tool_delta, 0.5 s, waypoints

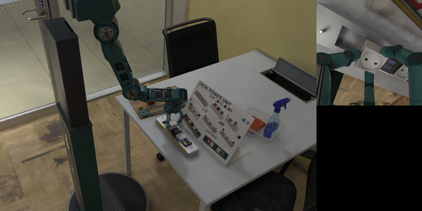R 109 1247 1429, 1 100 -2, 53 -2 -85, 42, tips 0 -24 150, 28 16 152, -27 16 152. Base. Camera 1323, 2 62 78, 100 -2 0

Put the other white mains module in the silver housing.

R499499510501500500485t500515493i468487484m532487483 B500500500
